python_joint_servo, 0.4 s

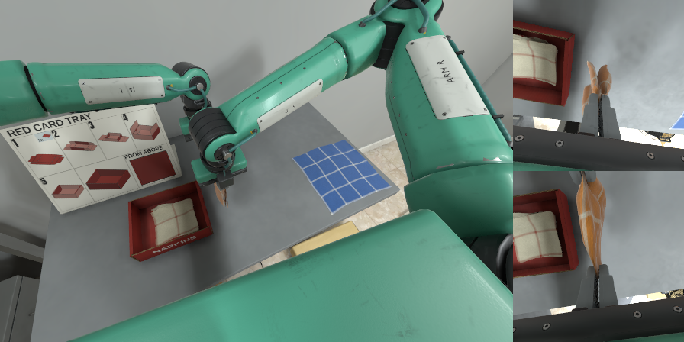R joints 105 24 -108 126 -96 74 -83, 434 -37 1070, 17 2 -99, 9 -100 0, 4. L joints 102 12 -108 87 -67 77 75, 554 -30 1070, -18 -3 -98, 9 -100 1, 3. Torso joints 736. Base. Head -19 53. Camera 127 -24 1518, 57 -20 -80, -32 -95 0
right.servo_j([1.831, 0.412, -1.880, 2.201, -1.676, 1.285, -1.442])
right.gripper.move(0.004)
left.servo_j([1.775, 0.201, -1.890, 1.527, -1.172, 1.340, 1.306])
left.gripper.move(0.003)
torso.move(0.736)
base.move(0.000, 0.000, 0.000)
head.move(-0.330, 0.918)

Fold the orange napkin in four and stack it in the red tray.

right.servo_j([1.820, 0.328, -1.856, 2.155, -1.661, 1.299, -1.386])
right.gripper.move(0.003)
left.servo_j([1.786, 0.260, -1.897, 1.574, -1.182, 1.352, 1.277])
left.gripper.move(0.004)
head.move(-0.333, 0.919)
